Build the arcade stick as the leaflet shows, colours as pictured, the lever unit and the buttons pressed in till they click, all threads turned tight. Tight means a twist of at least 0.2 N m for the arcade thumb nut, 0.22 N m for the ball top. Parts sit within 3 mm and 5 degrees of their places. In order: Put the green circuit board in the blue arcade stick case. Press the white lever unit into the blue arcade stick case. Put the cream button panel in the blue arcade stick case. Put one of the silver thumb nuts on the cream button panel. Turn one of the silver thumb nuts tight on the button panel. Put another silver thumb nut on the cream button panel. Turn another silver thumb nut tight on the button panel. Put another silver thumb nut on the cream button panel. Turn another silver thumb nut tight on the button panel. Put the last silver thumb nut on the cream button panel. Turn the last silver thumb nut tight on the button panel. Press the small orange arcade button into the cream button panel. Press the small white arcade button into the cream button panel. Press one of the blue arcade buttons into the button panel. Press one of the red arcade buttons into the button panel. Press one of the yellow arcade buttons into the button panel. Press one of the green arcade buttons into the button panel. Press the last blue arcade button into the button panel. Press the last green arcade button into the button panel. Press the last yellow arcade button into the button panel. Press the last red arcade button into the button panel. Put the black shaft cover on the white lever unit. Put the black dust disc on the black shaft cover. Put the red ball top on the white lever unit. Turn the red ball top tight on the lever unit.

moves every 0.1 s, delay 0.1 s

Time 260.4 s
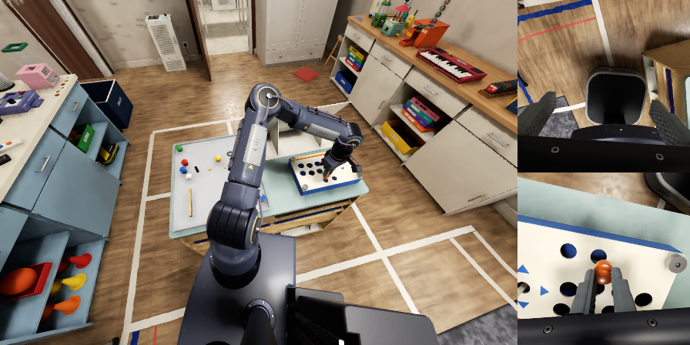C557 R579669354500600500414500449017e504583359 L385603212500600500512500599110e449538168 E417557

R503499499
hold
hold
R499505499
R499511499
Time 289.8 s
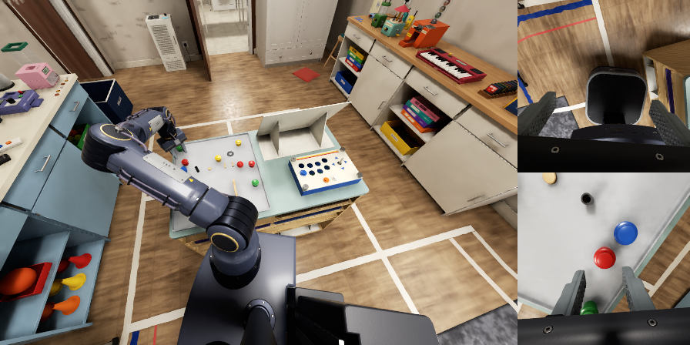C557 R405674387500600500433500426042e417582317 L385603212500600500512500599110e450538168 E417557

R501504498
R501511498
R501519497
R501523498e494515501
R501522498501500501500
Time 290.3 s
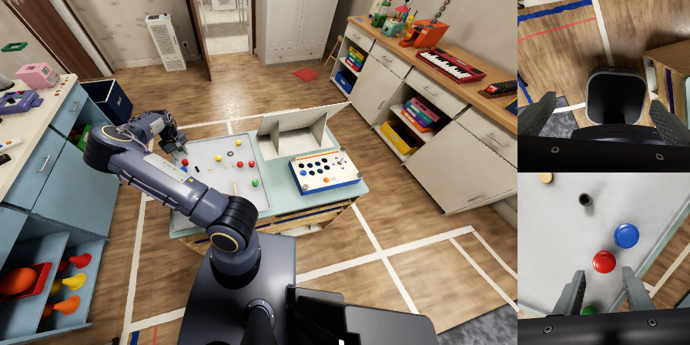C557 R405679386500600500433500426042e416584318 L385603212500600500512500599110e450538168 E417557

R501515499501500501460
R501508499500500500460
R500503500500500500460
R500500500
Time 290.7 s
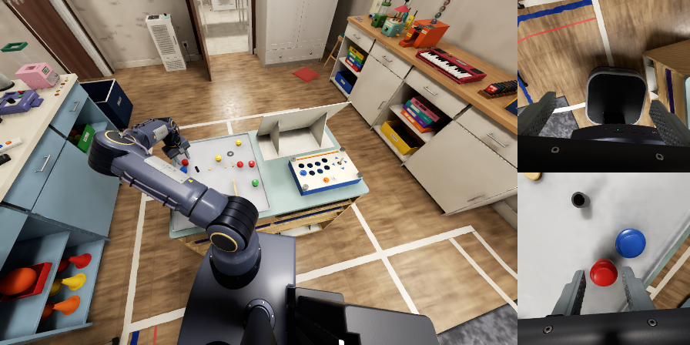C557 R406686386500600500433500426042e414589318 L385603212500600500512500599110e450538168 E417557

R501499499500500500469
hold
hold
hold
hold
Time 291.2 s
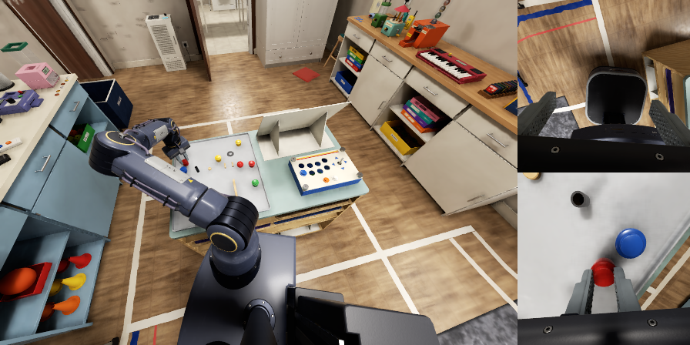C557 R406687386500600500433500426023e414589318 L385603212500600500512500599110e450538168 E417557

R501492499
R503483499
R510473498
R521469495
R535474492
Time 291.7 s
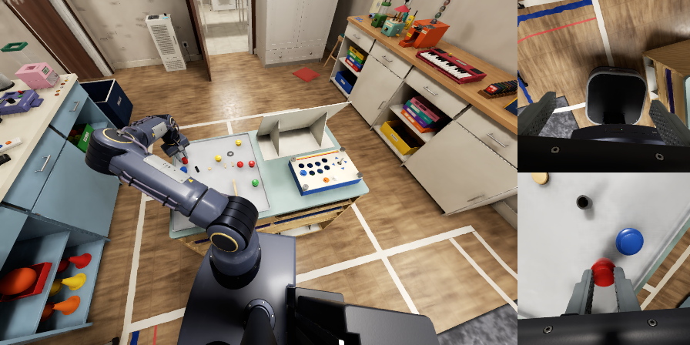C557 R407681386500600500433500426023e416585317 L385603212500600500512500599110e450538168 E417557

R548484490
R555490489e514477499
R559492488e515479501
R557493487
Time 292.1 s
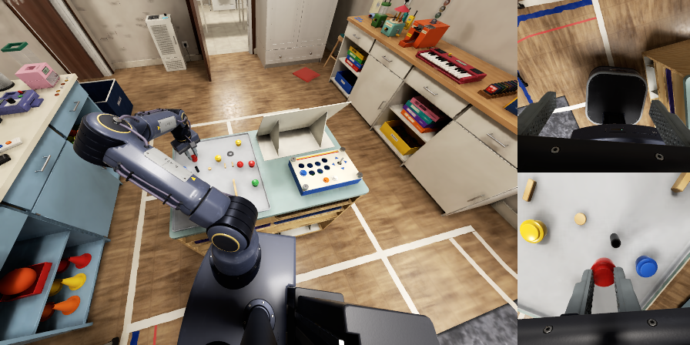C557 R425673382500600500433500426023e421573316 L385603212500600500512500599110e450538168 E417557

R558493487
R559493487
R557493488
R558493488
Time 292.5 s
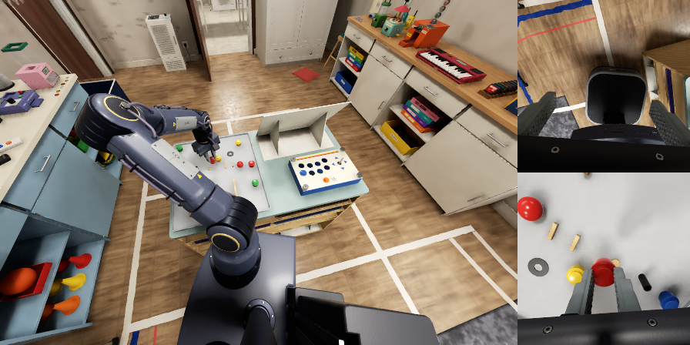C557 R448670377499600500433500426023e430564318 L385603212500600500512500599110e450538168 E417557

R558493489
R558493489
R557493490e525491514
R558494491
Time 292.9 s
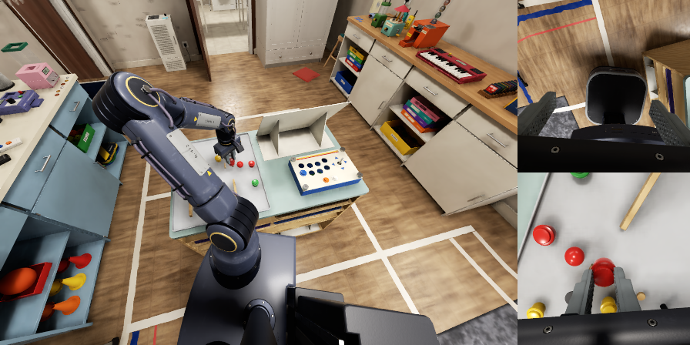C557 R472668373500600500433500426023e442557323 L385603212500600500512500599110e449538168 E417557

R559495493
R559495495
R558495495
R558496497
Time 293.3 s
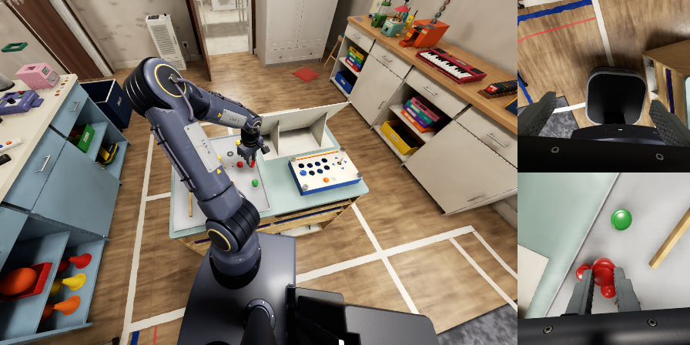C557 R496666370500600500433500426023e454555331 L385603212500600500512500599110e449538168 E417557

R559496498
R560496500
R560496501
R560497502
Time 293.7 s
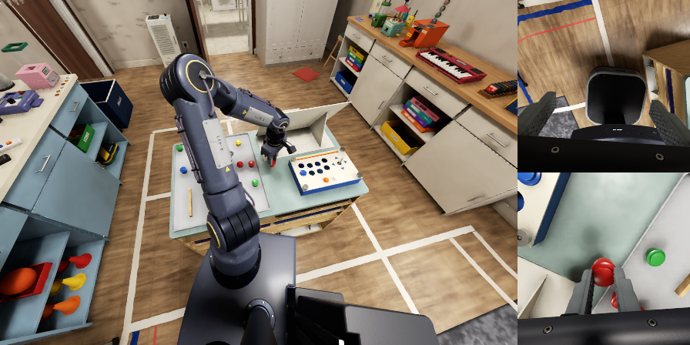C557 R520664369500600500433500426023e467557340 L385603212500600500512500599110e449538168 E417557

R560498501
R559498501e532524524
R559497502e535526522
R559497502e538526518
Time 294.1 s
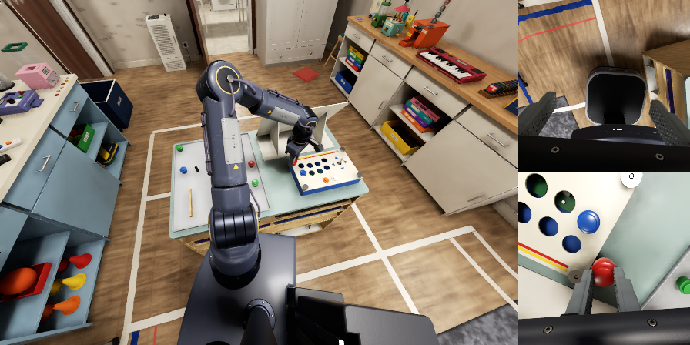C557 R545664370500600500433499426023e480566351 L385603212500600500512500599110e449538168 E417557

R559497502
R558498501
R557498501
R548503501
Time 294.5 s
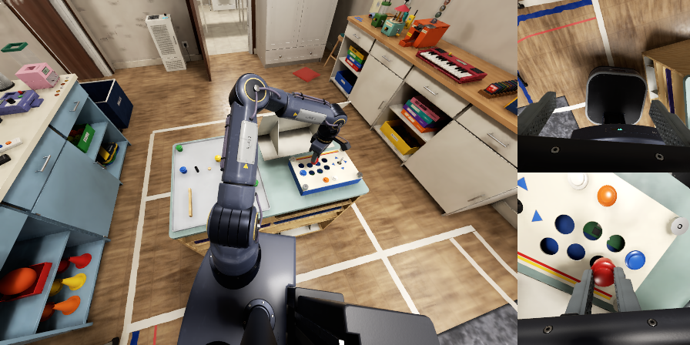C557 R569663371500600499433499426023e497577357 L385602212500600500512500599110e449538168 E417557

R537508501
R522513501
R511514500
R503509500
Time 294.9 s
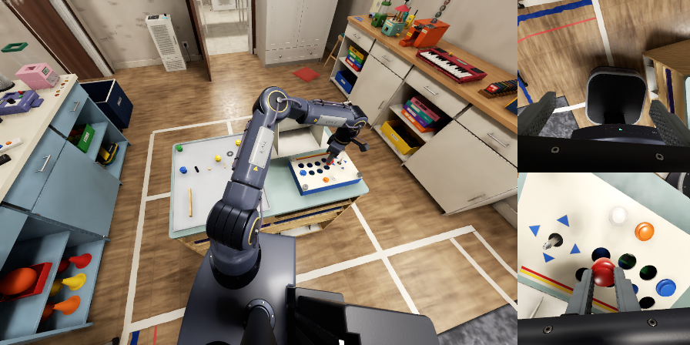C557 R585666372499600500433499426023e511586358 L385602212500600500512500599110e449538168 E417557

R501503499
hold
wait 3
R499499499
R498499499
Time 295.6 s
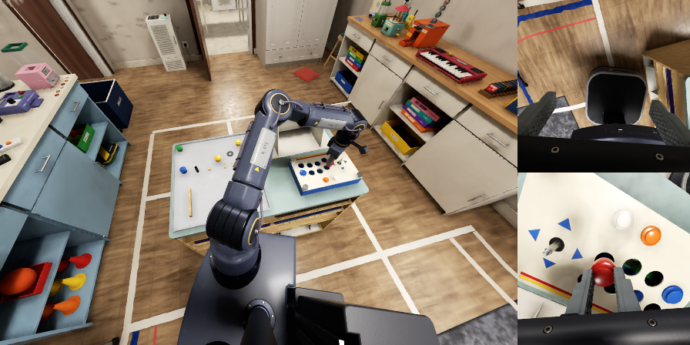C557 R586668372500600500433500426023e512587358 L385602212500600500512500599110e449538168 E417557

hold
hold
hold
R500505500
R500511500
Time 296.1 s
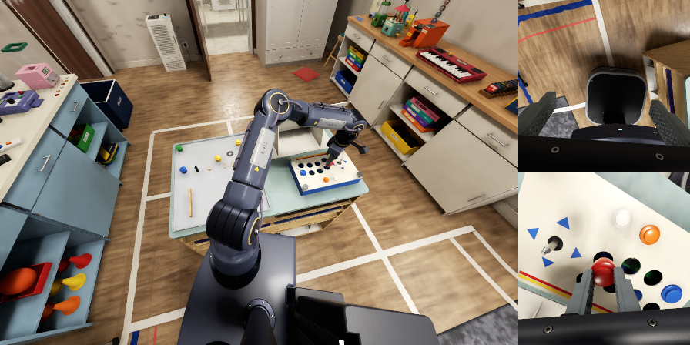C557 R585668372500600500433500426023e512587358 L385602212500600500512500599110e449538168 E417557

R500515500
R500515499
R500516499
R500517499
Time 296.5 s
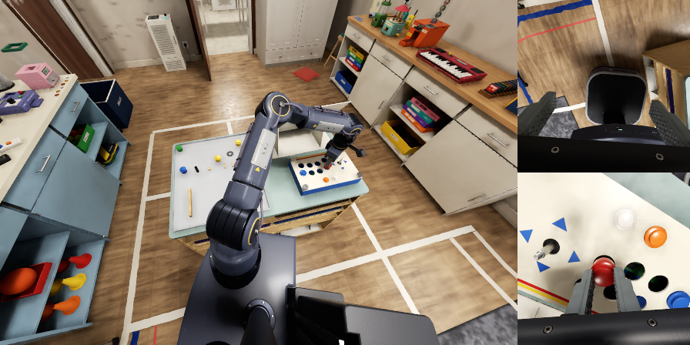C557 R585674372500600500433500426023e512590359 L385602212500600500512500599110e449538168 E417557

R500515499
R500511500e499509503
R500509499
R500508499500500500500
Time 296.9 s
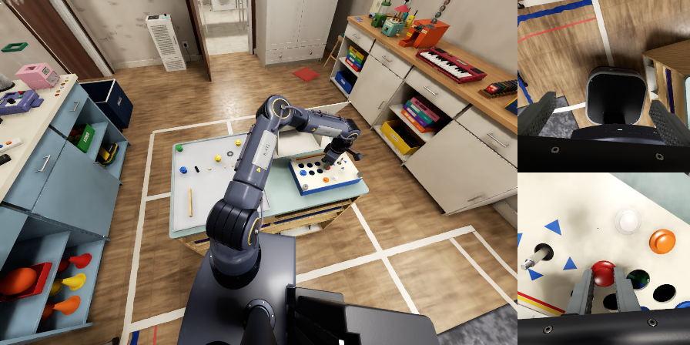C557 R585679372500600500433500426023e513593360 L385603212500600500512500599110e449538168 E417557

R500506499
R500503499
R500500499
R500497499
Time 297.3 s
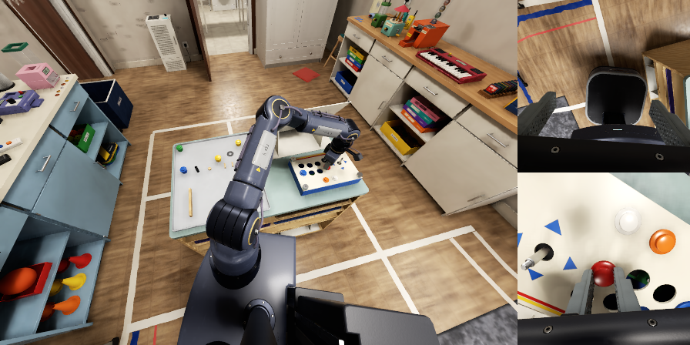C557 R585679372500600500433500426023e513593360 L385603212500600500512500599110e449538168 E417557

hold
R500496499
hold
hold
R500498499500500500510
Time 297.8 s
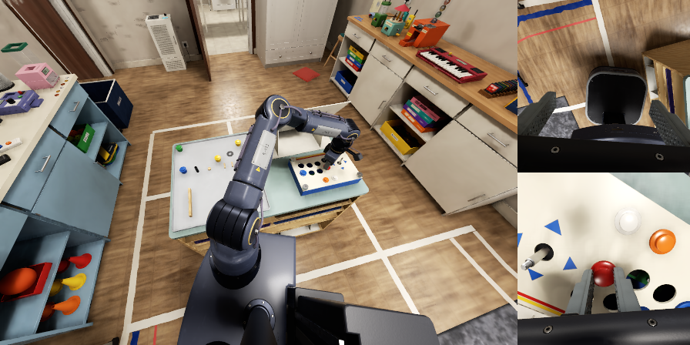C557 R585679372500600500433500426023e513592360 L385602212500600500512500599110e449538168 E417557

R500499499500500500509
hold
hold
hold
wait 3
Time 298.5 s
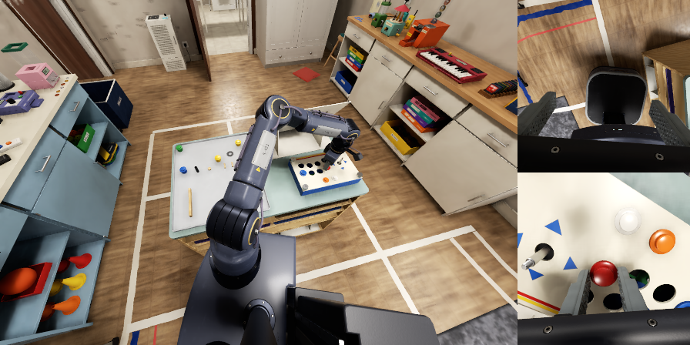C557 R585679372500600500433500426032e513593360 L385603212500600500512500599110e449538168 E417557

R500493499
R498486499500500500510
R492481498
R483481497
R469486495
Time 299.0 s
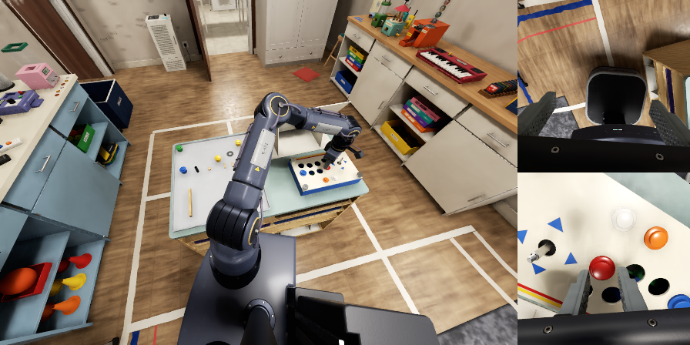C557 R584674372500600500433500426032e511589359 L385602212500600500512500599110e449538168 E417557

R456493492
R449499491
R446500490e458476494
R445499490e458476491
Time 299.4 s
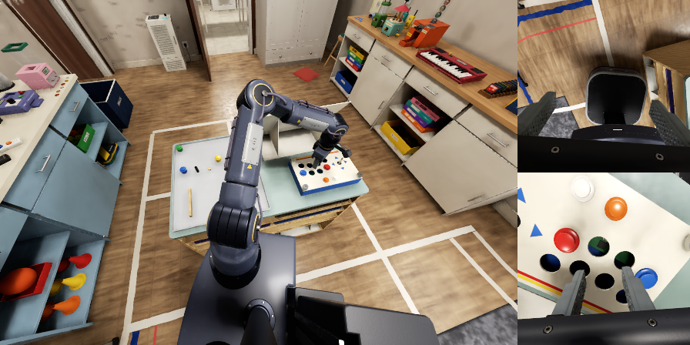C557 R568671369500600500433501426042e498579358 L385603212500600500512500599110e449538168 E417557

R444499491
R444499491
R445500492
R445500494
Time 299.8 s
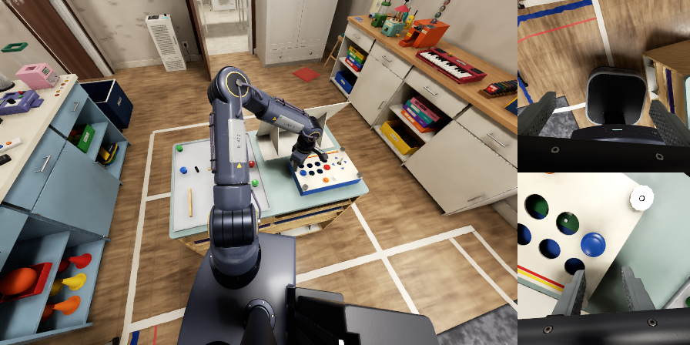C557 R545671366501600500433501426042e481568352 L385603212500600500512500599110e449538168 E417557

R444500497
R445500500
R446500504e469489479
R445501507
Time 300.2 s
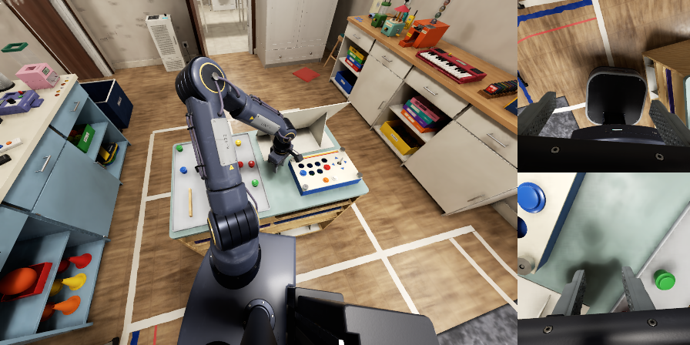C557 R522671365501600500433501426042e469559343 L385603212500600500512500599110e449538168 E417557

R446501510
R446501514
R449502517
R448502520
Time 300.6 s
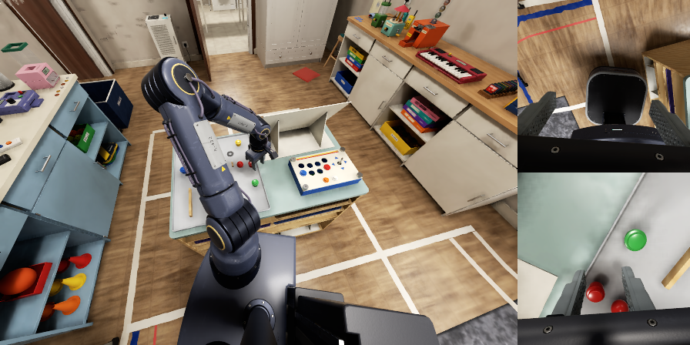C557 R499672369501600500433501426042e456557335 L385603212500600500512500599110e449538168 E417557

R449502522
R451502523
R451502524
R450502525
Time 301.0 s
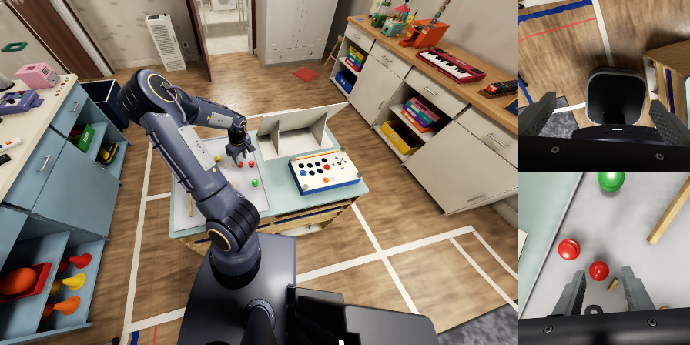C557 R478673378501600500433500426042e444562331 L385603212500600500512500599110e449538168 E417557

R451502524
R454501523e478520498
R459501520
R470501514
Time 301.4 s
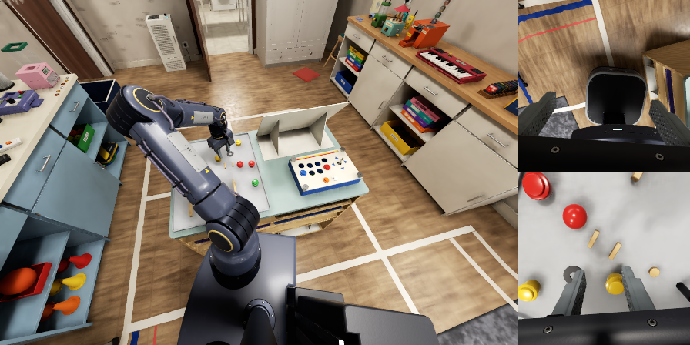C557 R457674389501600500433500426042e434569330 L385603212500600500512500599110e450538168 E417557

R481500509
R492499504
hold
hold
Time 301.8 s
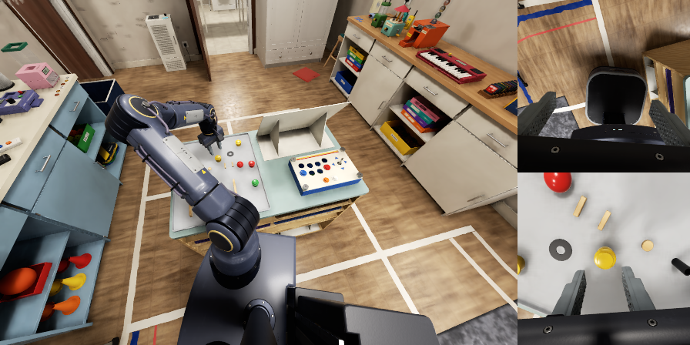C557 R448675393501600500433500426042e430573330 L385603212500600500512500599110e450538168 E417557

hold
hold
hold
R502499499
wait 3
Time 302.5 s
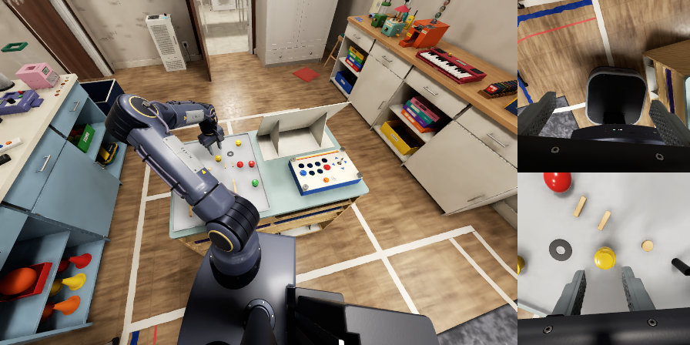C557 R448675393500600500433500426042e430573330 L385603212500600500512500599110e450538168 E417557

R501504499
R501511499
R501519498
R501523498
R501521498
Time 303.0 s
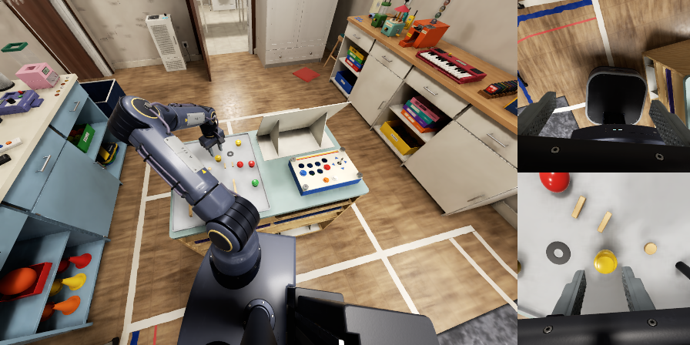C557 R448679393500600500433500426042e430576331 L385603212500600500512500599110e450538168 E417557

R501516499500500501460
R500508499500501501460
R500502499500500500460
R500499499
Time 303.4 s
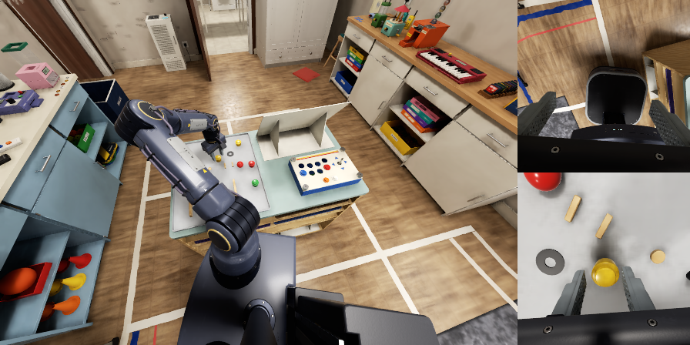C557 R448686393500600500433500426042e430579334 L385603212500600500512500599110e450538168 E417557

R501499499500500500463
hold
hold
hold
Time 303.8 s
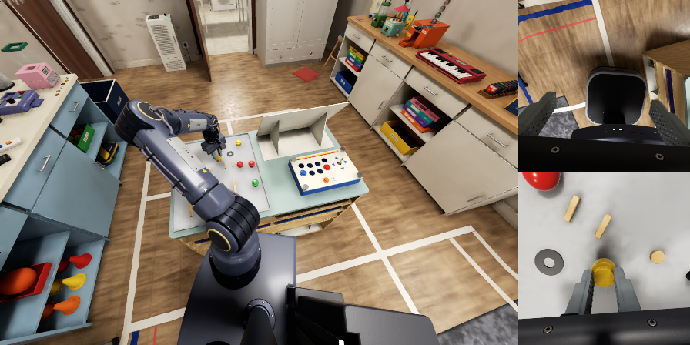C557 R448687393500600500433500426023e429580334 L385603212500600500512500599110e450538168 E417557

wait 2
R501492499
R503484499
R510474496
R519469492
R533472486e513476491
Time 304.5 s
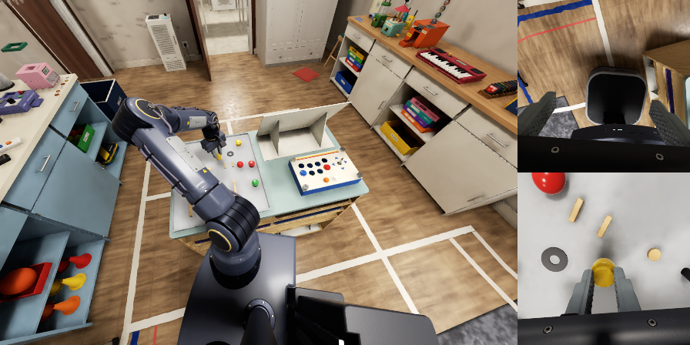C557 R450681392500600500433500426023e431576332 L385603212500600500512500599110e450538168 E417557

R545481482e517478496
R553488479e521479501
R554490479e524480503
R555491478e525483504
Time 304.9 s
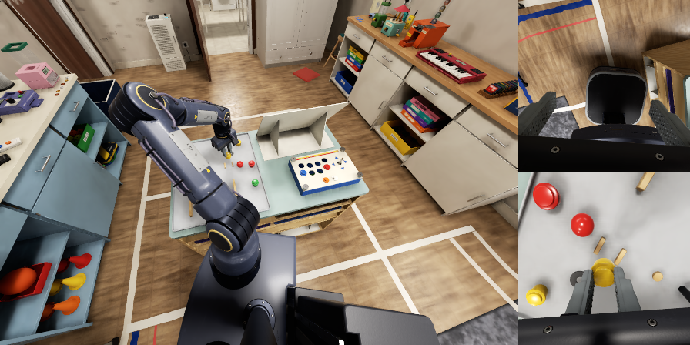C557 R466672386500600500433500426023e438566331 L385603212500600500512500599110e450538168 E417557

R554491478
R555491480
R555491481
R556492483
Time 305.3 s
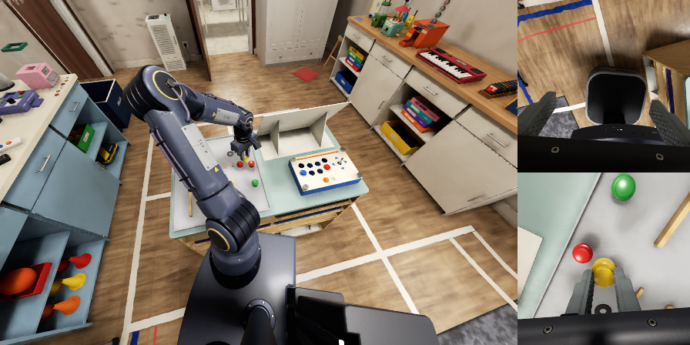C557 R488669377500600500433500426023e450559333 L385603212500600500512500599110e449538168 E417557

R557492485
R557493487
R558494488
R558494490
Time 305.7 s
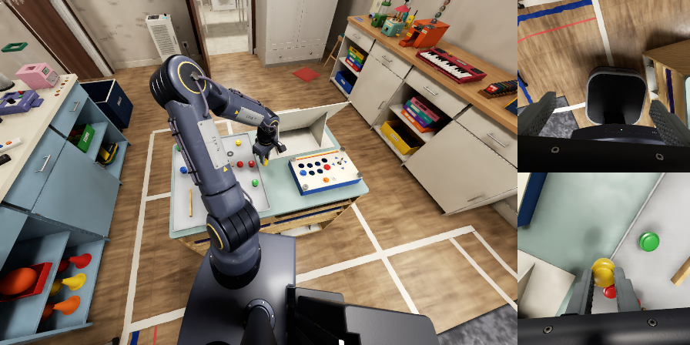C557 R511666371500600500433499426023e462557338 L385603212500600500512500599110e449538168 E417557

R558495493
R558496494
R557496495e530520522
R559496496e533522522
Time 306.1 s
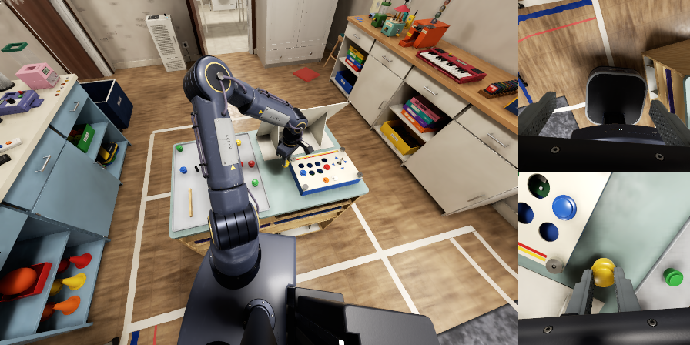C557 R535664368500600499433499426023e475561346 L385603212500600500512500599110e449538168 E417557

R558497498e536523519
R558497498e539523516
R557497497e540524512
R549502497
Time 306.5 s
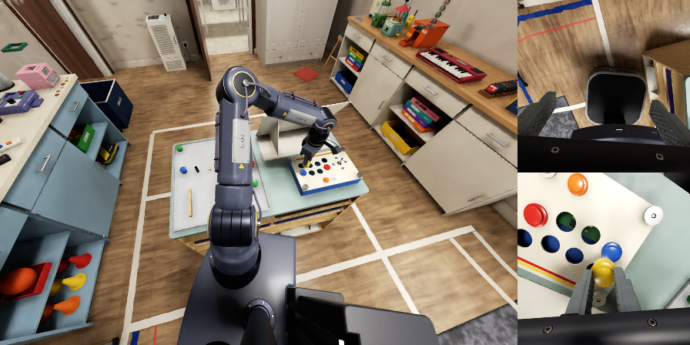C557 R559663367499600499433499426023e490571354 L385603212500600500512500599110e449538168 E417557

R537508498
R522513499501500499500
R509513499
R502509499
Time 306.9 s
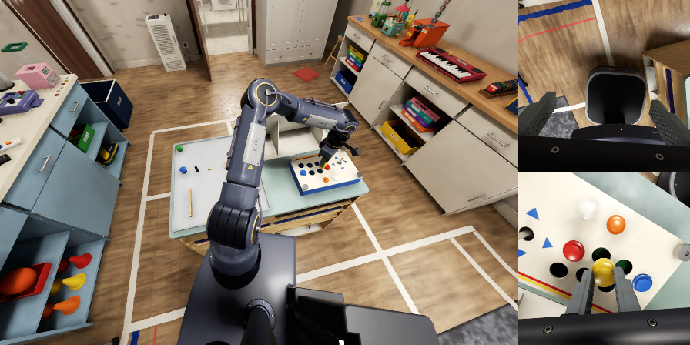C557 R575666366499600500433499426023e503579357 L385602212500600500512500599110e449538168 E417557

hold
hold
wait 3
R499499499
hold
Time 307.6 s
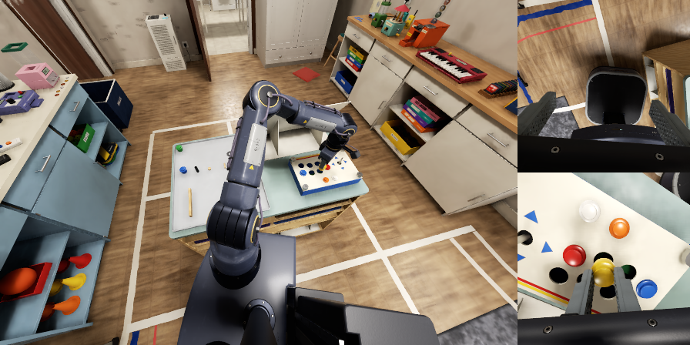C557 R576668366500600500433500426023e504581358 L385602212500600500512500599110e449538168 E417557

hold
hold
R500505499
R500511500
R500515500
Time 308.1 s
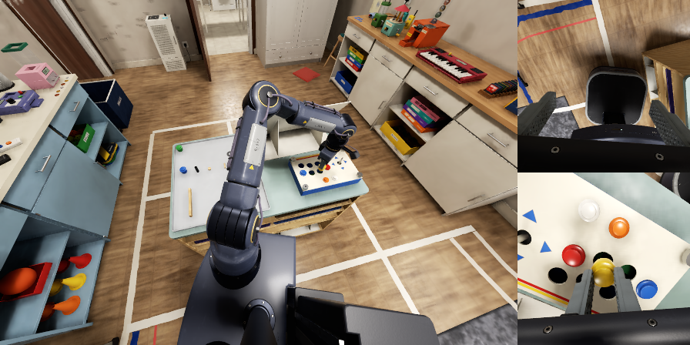C557 R575670366500600500433500426023e504581358 L385602212500600500512500599110e449538168 E417557

R500516500
R500517499
R500516499
R500514499
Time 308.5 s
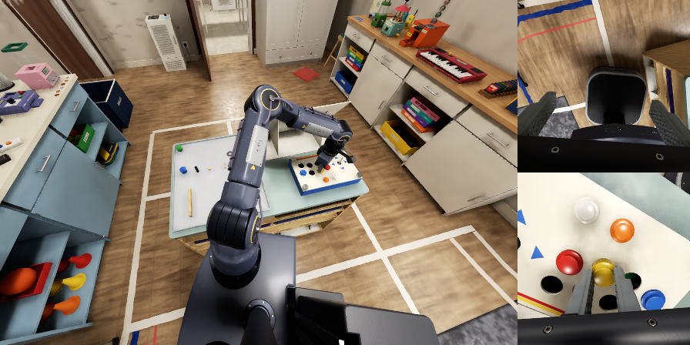C557 R575677367500600500433500426023e505584359 L385602212500600500512500599110e449538168 E417557

R500512499
R500509499
R499508499
R499506499
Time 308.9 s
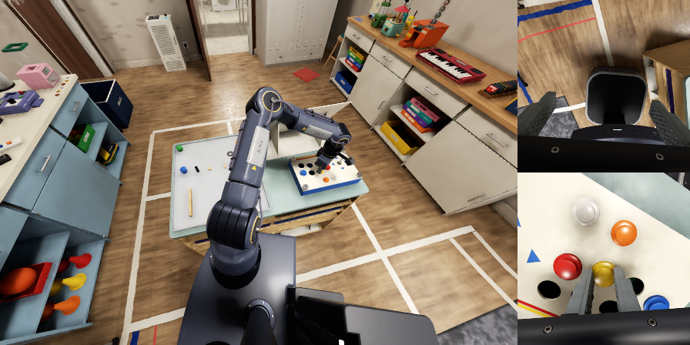C557 R576679367500600500433501426023e506586360 L385603212500600500512500599110e449538168 E417557

R499503499
R499500499
R499497499
R499496499
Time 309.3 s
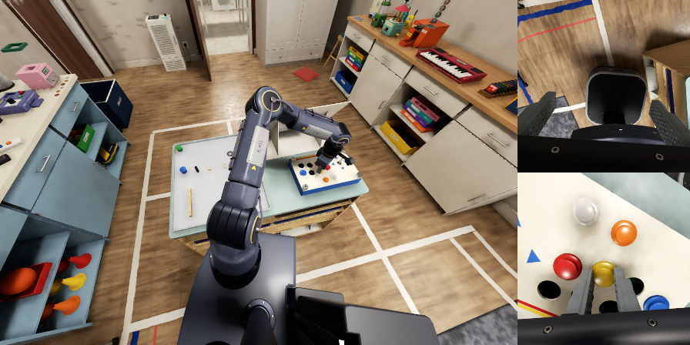C557 R576679367500600500433500426023e505586360 L385602212500600500512500599110e449538168 E417557

hold
hold
R500498499500500501510
R499499499500500501509
hold
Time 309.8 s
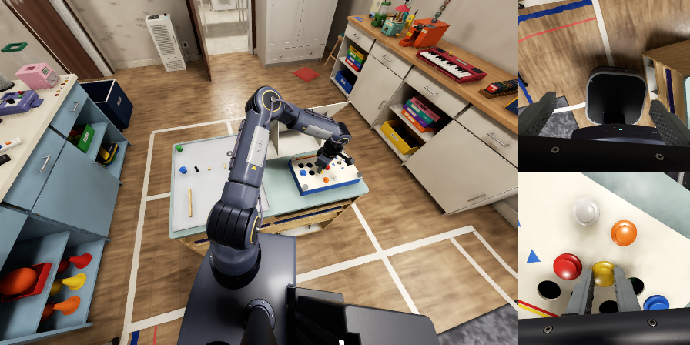C557 R576679367500600500433500426023e505586359 L385602212500600500512500599110e449538168 E417557

hold
hold
R501499499
hold
hold
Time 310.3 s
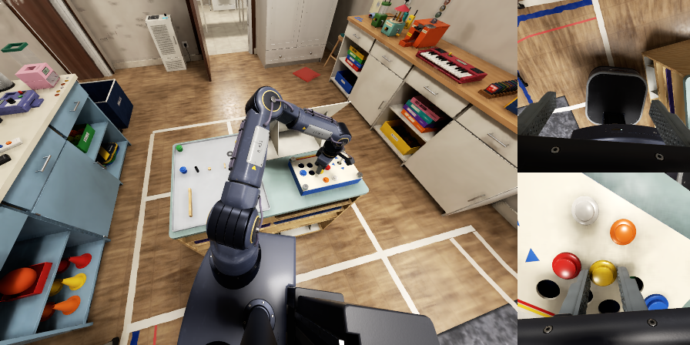C557 R575679367500600500433500426032e506586359 L385602212500600500512500599110e449538168 E417557

hold
R500492499
R498485499500500500510
R491480498
R480482496e480483497
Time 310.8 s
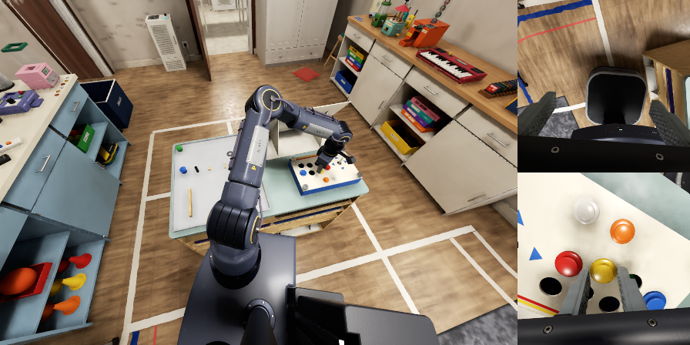C557 R575676367500600500433500426032e505584359 L385602212500600500512500599110e449538168 E417557

R465489494e469480496
R453497492
R445501491
R442501491
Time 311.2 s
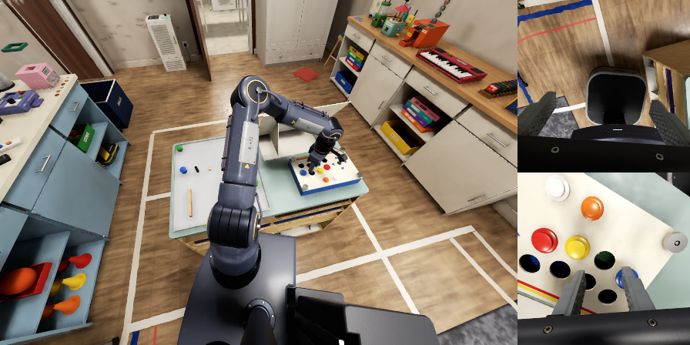C557 R562671365500600500433500426042e494576357 L385603212500600500512500599110e449538168 E417557

R441502491500500500500
R443502490
R443502490
R442502491e468479476
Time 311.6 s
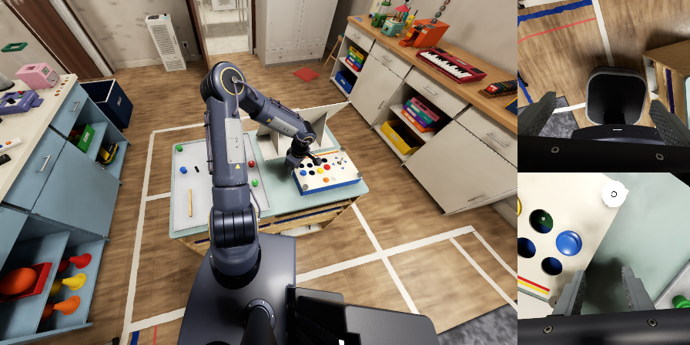C557 R538672361500600500433500426042e479564349 L385603212500600500512500599110e449538168 E417557

R442503491
R442503491
R445502491
R450501491
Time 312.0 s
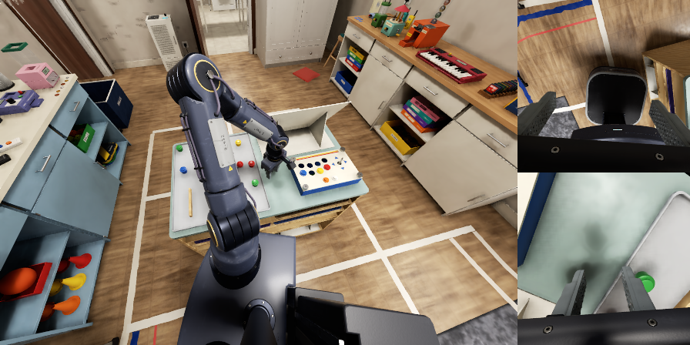C557 R514674358500600500433501426042e467556338 L385603212500600500512500599110e449538168 E417557

R463501493
R476501496
R489500498
hold
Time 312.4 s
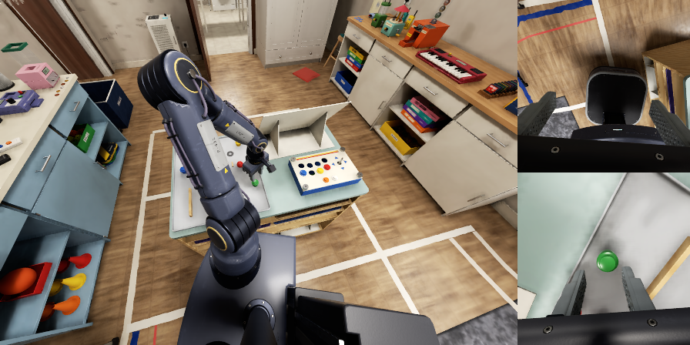C557 R498674355500600500433500426042e460552331 L385603212500600500512500599110e449538168 E417557

hold
hold
hold
R501500500
hold
